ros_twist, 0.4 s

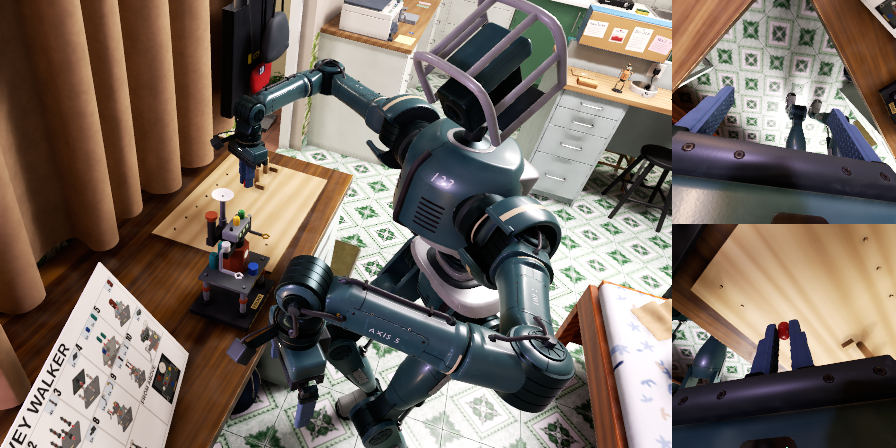R 390 -386 174, 0 0 -100, 39 -92 0, 14. L 496 309 292, 0 0 -100, 0 -100 0, 110. Base. Camera 672 685 930, -37 -69 -62, -92 37 15

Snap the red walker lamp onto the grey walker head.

right_twist: {linear: {x: 0.066, y: 0.174, z: 0.149}, angular: {x: 0.00, y: 0.00, z: 0.00}}
right_gripper: {position: 0.000}
left_twist: {linear: {x: 0.000, y: 0.000, z: 0.000}, angular: {x: 0.00, y: 0.00, z: 0.00}}
left_gripper: {position: 0.110}
cmd_vel: {linear: {x: 0.000, y: 0.000}, angular: {z: 0.000}}
